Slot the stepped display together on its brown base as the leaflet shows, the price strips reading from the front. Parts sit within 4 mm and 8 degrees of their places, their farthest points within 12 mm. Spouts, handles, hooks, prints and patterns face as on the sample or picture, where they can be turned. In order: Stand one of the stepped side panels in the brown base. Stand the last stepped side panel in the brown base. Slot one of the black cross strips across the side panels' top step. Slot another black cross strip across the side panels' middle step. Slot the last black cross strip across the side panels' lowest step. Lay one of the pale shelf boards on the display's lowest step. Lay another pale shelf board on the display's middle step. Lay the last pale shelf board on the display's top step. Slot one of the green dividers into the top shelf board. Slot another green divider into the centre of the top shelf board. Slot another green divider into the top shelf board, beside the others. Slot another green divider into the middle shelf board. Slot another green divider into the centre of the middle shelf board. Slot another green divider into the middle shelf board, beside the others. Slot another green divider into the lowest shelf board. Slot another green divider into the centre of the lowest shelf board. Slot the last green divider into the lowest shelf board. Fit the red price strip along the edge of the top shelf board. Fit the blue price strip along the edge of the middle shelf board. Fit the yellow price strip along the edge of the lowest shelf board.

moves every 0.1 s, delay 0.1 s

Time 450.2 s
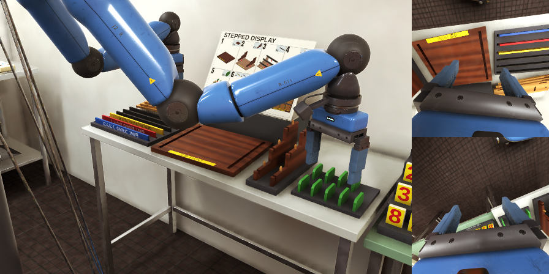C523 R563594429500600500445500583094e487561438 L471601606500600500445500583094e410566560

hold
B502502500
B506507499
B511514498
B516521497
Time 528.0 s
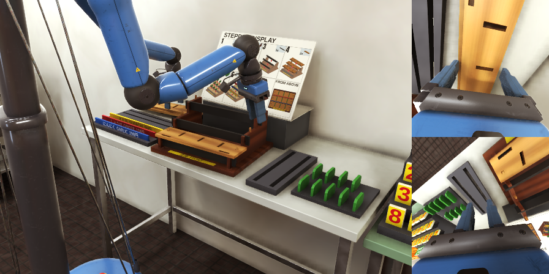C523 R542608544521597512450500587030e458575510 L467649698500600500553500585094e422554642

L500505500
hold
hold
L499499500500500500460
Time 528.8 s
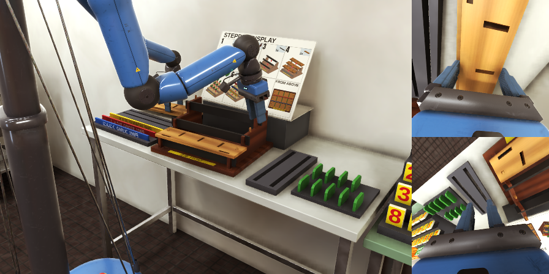C523 R542608544521597512450500587030e458575510 L467651698500600500553500585087e423553643

L498491501500500500490
L494482501500500500490
L488480493501500500500
L484481484
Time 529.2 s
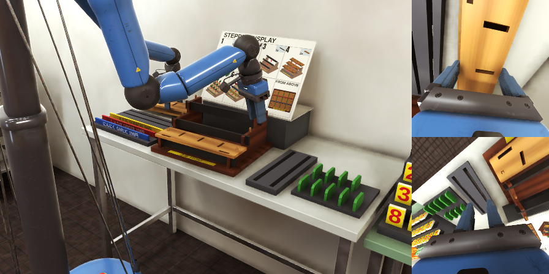C523 R542608544521597512450500587030e458575510 L465646698500600500553500585087e417560637

L481482475501501499500
L477481467502501498500
L474481461502501499500
L472481459502502499500
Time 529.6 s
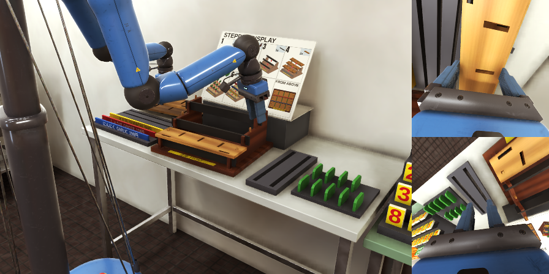C523 R542608544521597512450500587030e458575510 L456637686502600503554496584087e404572619

L472481458502502499500
L472481458502501498500
L472481458501501498500
L472481458501501499500
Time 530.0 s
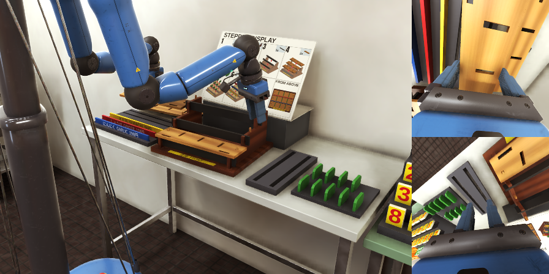C523 R542608544521597512450500587030e458575510 L446630669504600507556492583087e392577604

L478481457502501499500
L489484455502501499500
L504488455501501499500
L522493458
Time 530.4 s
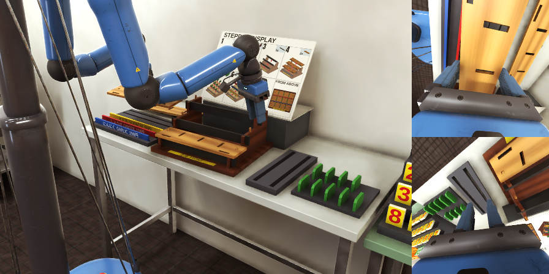C523 R542608544521597512450500587030e458575510 L438621650506599510557488581087e378577589

L536498462
L543501466
L544502467
L544501466
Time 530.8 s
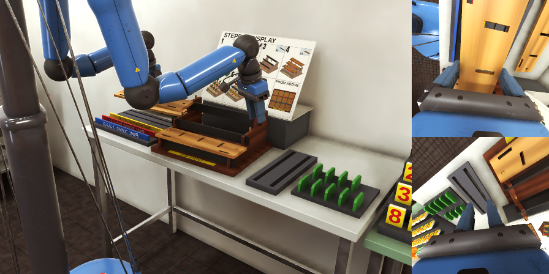C523 R542608544521597512450500587030e458575510 L452620633507599510557488581087e378577592

L544500465
L544500465
L544500465
L545500466
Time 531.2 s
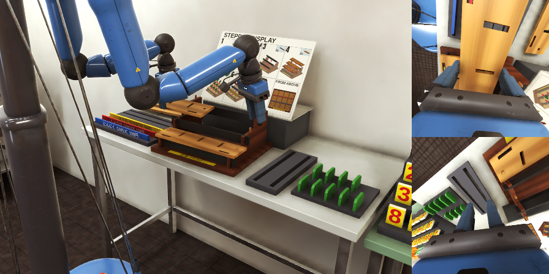C523 R542608544521597512450500587030e458575510 L471620619506599510557488581087e391577596

L545500466
L544500466
L541500468
L536500471
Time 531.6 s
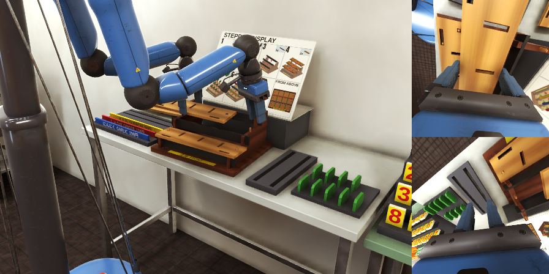C523 R542608544521597512450500587030e458575510 L493620603506599510557488581087e412573595

L531501477
L524505487
L517508497
L510510503
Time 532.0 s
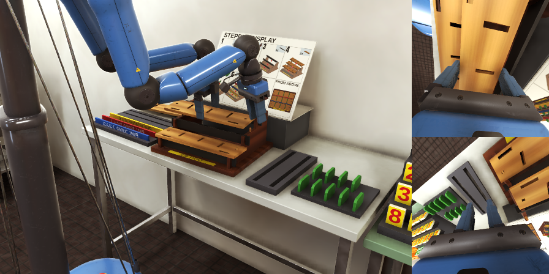C523 R542608544521597512450500587030e458575510 L506622596506599510557488581087e423569593

L506508506
L503506505
L501503503
hold
